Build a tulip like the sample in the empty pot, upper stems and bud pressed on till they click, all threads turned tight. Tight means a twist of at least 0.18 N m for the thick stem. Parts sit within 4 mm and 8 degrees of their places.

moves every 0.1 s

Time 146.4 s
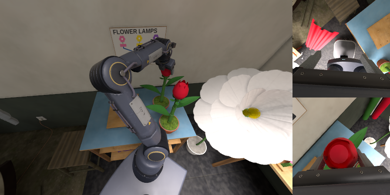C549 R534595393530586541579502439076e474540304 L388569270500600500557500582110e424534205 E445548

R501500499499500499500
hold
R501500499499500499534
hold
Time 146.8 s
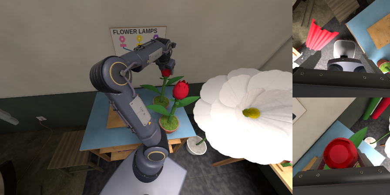C549 R534595393530586541579502439076e474540304 L388569270500600500557500582110e424534205 E445548

hold
hold
hold
R501499498
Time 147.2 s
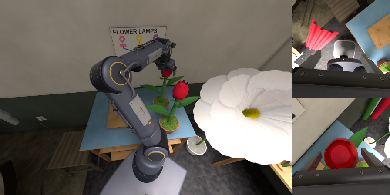C549 R535596393531586540579501439110e474540304 L388569270500600500557500582110e424534205 E445548

R500498498
R498491494
R494481490
R490471485
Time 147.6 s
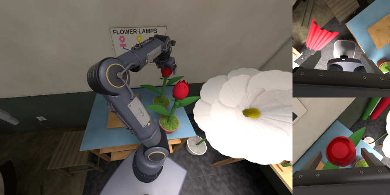C549 R533591390531586540579500439110e473540302 L388569270500600500557500582110e424534205 E445548

R488466482
R485466479
R483469476
R480475472
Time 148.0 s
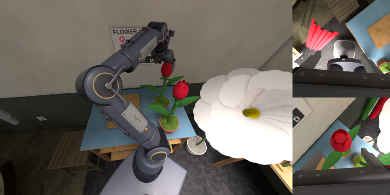C549 R526577382531586541579501439110e468541294 L388569270500600500557500582110e424534205 E445548

R478481470
R480487472
R485491478
R492496488
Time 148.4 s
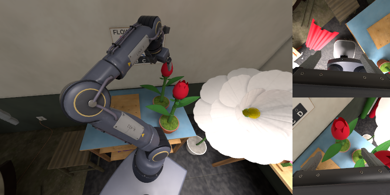C548 R518572372531586541579501439110e463543284 L388569270500600500557500582110e424534205 E445548

hold
R501500499
hold
hold
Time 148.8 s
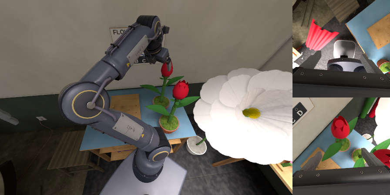C549 R518572371531586540579500439110e462543283 L388569270500600500557500582110e424534205 E445548

hold
hold
hold
hold
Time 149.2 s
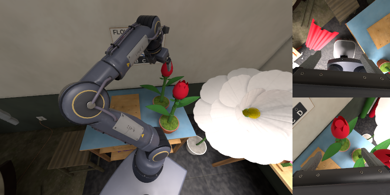C549 R518572371531586540579500439110e462543283 L388569270500600500557500582110e424534205 E445548

hold
hold
hold
hold
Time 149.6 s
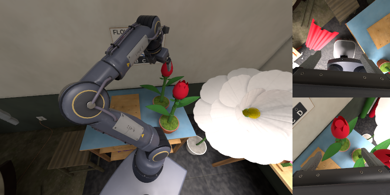C549 R518572371531586540579500439110e462543283 L388569270500600500557500582110e424534205 E445548

done
